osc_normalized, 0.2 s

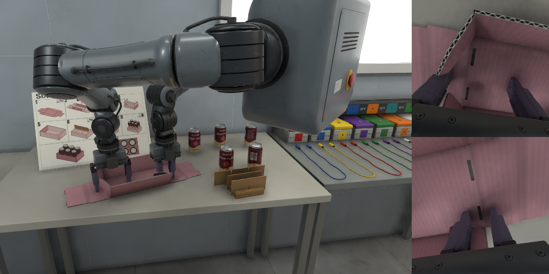R 412 58 19, 0 0 -100, -41 -91 0, 32. L 516 203 15, 0 0 -100, -40 -92 0, 94. Base. Camera -229 675 511, 56 -74 -36, -79 -61 2

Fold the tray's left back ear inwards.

[0.012, -0.131, -0.001, 0.000, 0.000, 0.000, 0.32, 0.000, 0.000, 0.000, 0.000, 0.000, 0.000, -1.00, 0.000, 0.000, 0.000]
